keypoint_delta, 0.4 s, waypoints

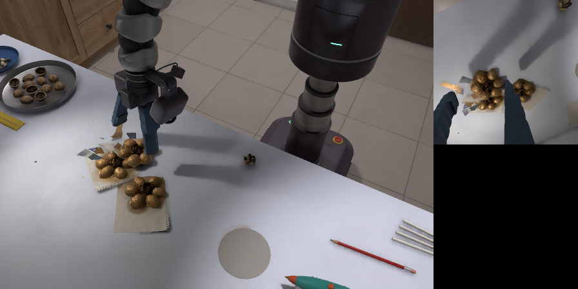R -161 658 547, -1 98 -21, 73 -13 -67, 116. Camera 718, 0 76 65, 100 0 0

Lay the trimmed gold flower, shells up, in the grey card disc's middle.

R500540495497499497498499498
